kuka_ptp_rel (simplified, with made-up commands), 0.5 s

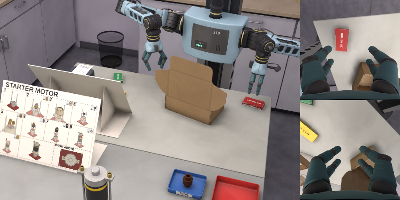R joints 127 51 -107 110 -62 89 104, 424 -175 160, 1 9 -100, -67 74 6, 42, tips 19 -28 132, 19 30 131, -19 29 131, -19 -32 132. L joints 104 85 -81 131 107 -105 -128, 334 305 128, 1 -1 -100, 100 5 1, 85, tips 19 51 131, 19 -50 132, -19 -51 131, -19 51 132. Torso joints 600. Base. Camera 2009 495 1124, -76 -33 -56, -42 91 3

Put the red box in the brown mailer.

R: PTP_REL {A1 -0.05, A2 -0.06, A3 -0.02, A4 -0.11, A5 -0.01, A6 -0.01, A7 -0.06}
R: GRIP(27.5)
R: SET_thumb({thumb_x 0.0, thumb_y 0.5, thumb_z 0.0})
R: SET_index({index_x 0.0, index_y -1.6, index_z 0.1})
R: SET_middle({middle_x 0.0, middle_y 0.1, middle_z 0.1})
R: SET_ring({ring_x 0.0, ring_y 4.5, ring_z 0.1})
L: PTP_REL {A1 -0.39, A2 3.41, A3 1.10, A4 3.69, A5 0.61, A6 0.12, A7 -2.95}
L: GRIP(86.7)
